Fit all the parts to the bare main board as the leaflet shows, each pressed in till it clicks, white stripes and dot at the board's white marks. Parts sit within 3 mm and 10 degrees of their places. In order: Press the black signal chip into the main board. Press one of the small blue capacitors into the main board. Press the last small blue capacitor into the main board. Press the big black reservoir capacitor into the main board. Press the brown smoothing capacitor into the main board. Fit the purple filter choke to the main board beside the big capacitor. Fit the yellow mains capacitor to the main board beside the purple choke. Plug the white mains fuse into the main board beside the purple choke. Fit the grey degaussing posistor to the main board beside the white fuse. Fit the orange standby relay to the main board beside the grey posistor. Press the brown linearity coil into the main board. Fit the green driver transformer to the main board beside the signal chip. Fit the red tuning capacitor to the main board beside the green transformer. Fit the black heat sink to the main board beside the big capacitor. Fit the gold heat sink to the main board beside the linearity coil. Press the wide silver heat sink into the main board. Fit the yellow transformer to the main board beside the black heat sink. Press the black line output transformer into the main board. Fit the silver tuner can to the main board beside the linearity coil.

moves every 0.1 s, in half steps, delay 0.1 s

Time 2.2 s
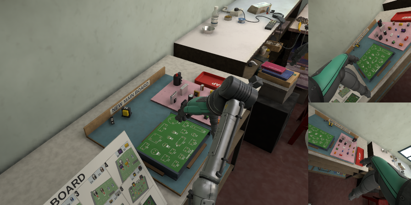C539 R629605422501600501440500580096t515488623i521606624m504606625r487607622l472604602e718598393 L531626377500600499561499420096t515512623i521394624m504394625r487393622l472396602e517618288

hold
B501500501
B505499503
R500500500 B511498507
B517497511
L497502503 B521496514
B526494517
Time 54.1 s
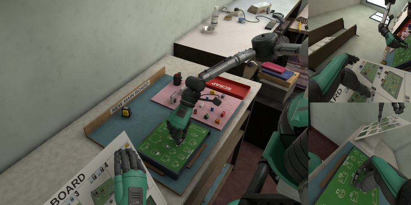C539 R522673411498600500440499420013t515524625i516561624m506543572r490540564l479539557e607608468 L480634341460559570483571431096t515512623i521394624m504394625r487393622l472396602e555595246

R498492497t500496501i498518504r500500502l500500502e497488502
R499480496t499493501i497517504m500500502
R499470496500500500500t499493501i498514502m500500501
R502468499t499497500i499504500
R501472502t500499500
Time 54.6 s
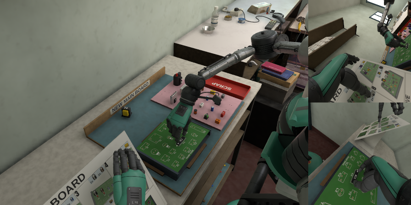C539 R522670411500600501440501420019t515523624i515571626m506543574r490540566l479539559e607605469 L479634341460559570483571431096t515512623i521394624m504394625r487393622l472396602e555595246

R501478502i500499500
R500488500
hold
Rt500501500
hold
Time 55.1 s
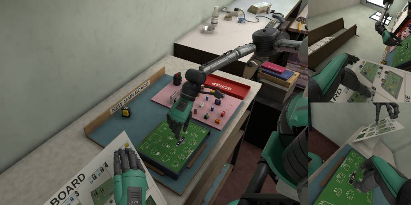C539 R522665411500600501440501420021t515522624i515572625m506543574r490540566l479539559e607603469 L479634341460559570483571431096t515512623i521394624m504394625r487393622l472396602e555595246

hold
Rt500499500i500501500m500500501
Rt500492502i501510502m499501512
Rt500480502i503521502m498512533
Rt500471499i506528499m498542547
Rt500473497i506522497m500555539
Ri506514497m502549519
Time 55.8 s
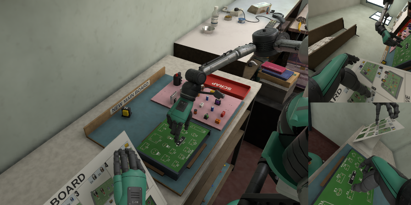C539 R522665411500600501440501420053t515505626i518591627m505554607r490540566l479539559e607603469 L479634341460559570483571431096t515512623i521394624m504394625r487393622l472396602e555595246

Rm502528503
Rm501512499
Rm500505499
hold
R501498502t500506501i500494501m500497500
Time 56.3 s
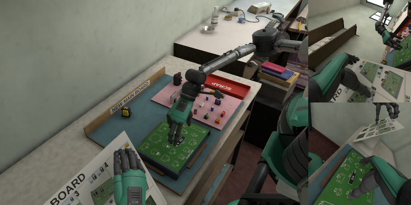C539 R522665411500600501440501420096t515488623i524606624m506606625r490540566l479539559e607603469 L479634341460559570483571431096t515512623i521394624m504394625r487393622l472396602e555595246

R504494505t500512501i500489501m500491500
R509488513t500516501i500486501m500487500
R523486528t500513500i500488500m500488500
R535490544498500501500t500512500i500488500m500488500
R548494562497500502500t500513500i500489500m500488500
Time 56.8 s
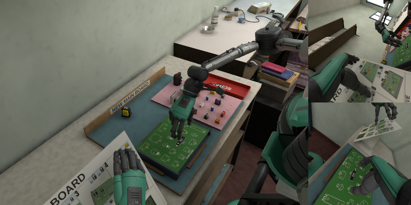C539 R524664414500600501440501420074t515503624i523591626m506594625r490540566l479539559e610602471 L479634341460559570483571431096t515512623i521394624m504394625r487393622l472396602e555595246

R559496573t500515500i500488500m500488500e579490526
R566496583497500500500t500513500i500488500m500488500e589486524
R570498588496500501500t500510500i500488500m500488500e592488517
R572500591t500507500i500495500m500489500
R572504591497500500500t500502500i500495500m500495500
